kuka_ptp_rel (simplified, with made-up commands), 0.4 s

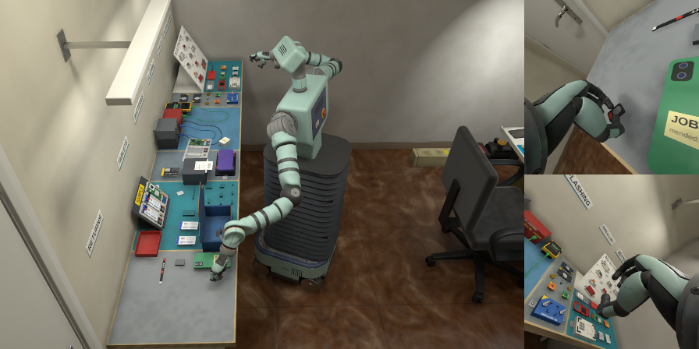R joints -19 73 38 135 66 -54 44, 429 -400 271, 56 -5 -82, 82 16 55, 19, tips 14 17 91, 14 61 92, 6 37 62. L joints -34 50 56 72 64 -68 46, 68 824 33, 0 0 -100, -19 -98 0, 6, tips 14 -25 90, 15 -51 92, 6 -36 54. Torso joints 245. Base. Camera -464 1690 1450, 28 -69 -66, -93 -38 0

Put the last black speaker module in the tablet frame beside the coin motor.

R: PTP_REL {A1 -0.04, A2 -0.04, A3 0.03, A4 -0.03, A5 0.03, A6 0.05, A7 -0.08}
R: GRIP(19.5)
L: PTP_REL {A1 -2.57, A2 -0.10, A3 1.65, A4 4.82, A5 1.69, A6 -3.56, A7 3.30}
L: GRIP(0.0)
L: SET_thumb({thumb_x 1.0, thumb_y 0.1, thumb_z 0.1})
L: SET_middle({middle_x 0.0, middle_y -1.0, middle_z -0.5})
